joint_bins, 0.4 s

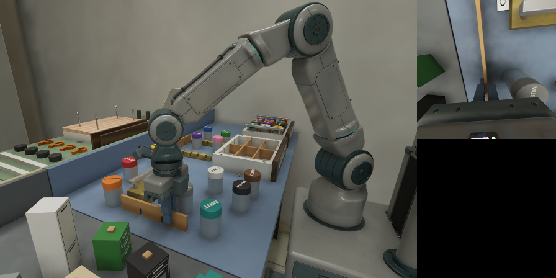R joints -41 25 -3 105 2 50 38, 443 305 26, 0 0 -100, -2 -100 0, 5. Torso joints 366. Base. Camera 181 673 363, 38 -87 -30, -91 -41 2

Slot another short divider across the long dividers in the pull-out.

129 112 128 116 127 156 128 0 128 128 128 128
